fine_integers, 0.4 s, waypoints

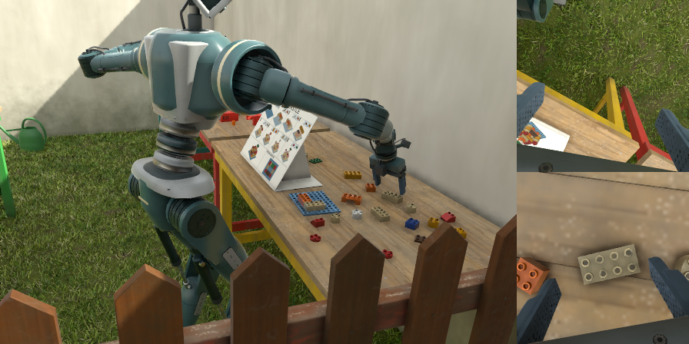R 608 -286 53, 36 0 -93, 3 -100 1, 88. L 199 431 283, 0 0 -100, -1 100 0, 110. Base. Camera -615 -1077 653, 58 72 -37, 78 -62 2
60785,-28637,5344,30883,464,5701,8759,19923,43140,28269,117,-31392,-48,11000,0,0,0

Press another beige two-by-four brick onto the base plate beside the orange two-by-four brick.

61987,-29257,2421,30923,-114,6084,8759,19914,43150,28259,118,-31390,-44,11000,0,0,0
